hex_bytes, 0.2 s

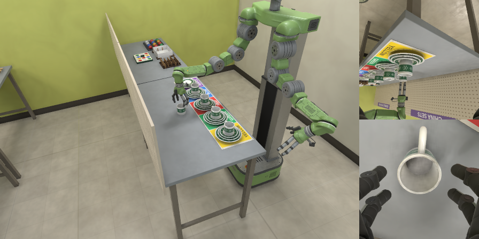R -62 996 1509, 0 100 1, 73 1 -69, 81, tips 19 -49 146, 18 49 147, -18 48 146, -18 -49 147. L 526 945 966, -56 74 36, -54 0 -84, 126, tips 19 101 127, 18 -102 129, -18 -102 128, -18 102 129. Base. Camera 1919, -4 61 79, 100 7 0

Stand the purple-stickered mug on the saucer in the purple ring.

7F280292A7FC7E98035B5800800800800800800800800800800800800800800800800800800000800800800800800800800800800800800800800800800
